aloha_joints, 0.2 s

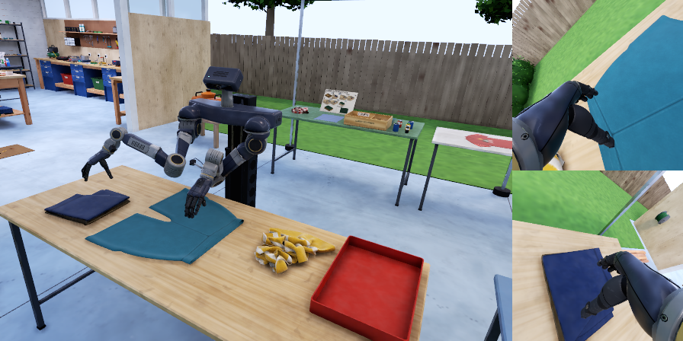R joints -22 69 65 95 -56 -81 -22, 529 -406 976, -1 -1 -100, 76 -65 0, 96, tips 15 -8 124, 21 102 125, 4 103 125, -12 103 122, -28 101 104. L joints -65 48 65 120 -38 -96 -27, 452 136 939, -1 0 -100, -100 0 1, 96, tips 15 8 124, 21 -102 125, 4 -104 125, -12 -103 122, -28 -101 104. Torso joints 545. Base. Camera 1412 965 1627, -81 -46 -37, -51 86 4
[-1.133, 0.831, 1.136, 2.099, -0.660, -1.667, -0.465, 1.00, 0.015, 0.008, 0.124, 0.021, -0.102, 0.125, 0.004, -0.104, 0.125, -0.012, -0.103, 0.122, -0.028, -0.101, 0.104, -0.378, 1.213, 1.138, 1.662, -0.975, -1.405, -0.381, 1.00, 0.015, -0.008, 0.124, 0.021, 0.102, 0.125, 0.004, 0.103, 0.125, -0.012, 0.103, 0.122, -0.028, 0.101, 0.104, 0.545, 0.000, 0.000, 0.000]

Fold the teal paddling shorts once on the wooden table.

[-1.033, 0.856, 1.132, 2.020, -0.624, -1.631, -0.507, 0.74, 0.015, -0.005, 0.126, 0.021, -0.093, 0.127, 0.004, -0.097, 0.125, -0.012, -0.098, 0.122, -0.028, -0.098, 0.106, -0.415, 1.216, 1.146, 1.588, -0.939, -1.374, -0.398, 0.74, 0.015, 0.005, 0.126, 0.021, 0.093, 0.127, 0.004, 0.097, 0.125, -0.012, 0.098, 0.122, -0.028, 0.098, 0.106, 0.544, 0.000, 0.000, 0.000]
